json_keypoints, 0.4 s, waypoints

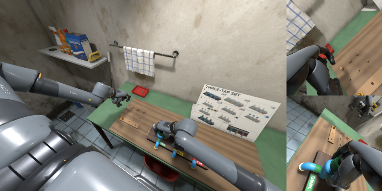R 411 71 103, 2 0 -100, 22 98 0, 36, tips 17 20 123, 26 74 125, 6 71 124, -14 42 56. L 456 386 181, 1 0 -100, -99 16 -1, 22, tips 18 -20 108, 26 -73 109, 6 -44 75, -13 -40 66. Base. Camera 123 40 702, 63 35 -70, 48 -88 0
{"right": {"points": [409.2, 70.9, 223.3, 405.3, 43.5, 103.3, 417.6, 97.7, 103.4], "thumb": [16.9, 20.2, 123.4], "index": [26.0, 73.7, 125.1], "middle": [5.6, 70.8, 124.4], "ring": [-13.5, 42.4, 56.5]}, "left": {"points": [455.1, 385.7, 300.7, 435.4, 389.4, 180.5, 476.9, 382.6, 180.9], "thumb": [17.6, -19.7, 107.8], "index": [26.4, -73.1, 108.8], "middle": [5.6, -43.5, 74.5], "ring": [-13.1, -40.5, 66.2]}, "base": [0.0, 0.0, 0.000]}

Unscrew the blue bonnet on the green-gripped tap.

{"right": {"points": [411.5, 70.1, 225.3, 424.0, 53.8, 105.3, 400.9, 87.9, 105.3], "thumb": [17.0, 33.5, 121.4], "index": [24.9, 62.2, 122.9], "middle": [5.6, 63.6, 122.3], "ring": [-13.5, 42.5, 56.4]}, "left": {"points": [454.8, 385.3, 301.0, 435.3, 389.0, 180.8, 476.6, 382.3, 181.2], "thumb": [16.8, -20.0, 108.1], "index": [26.4, -72.7, 108.6], "middle": [5.6, -43.9, 74.1], "ring": [-13.2, -40.4, 66.3]}}
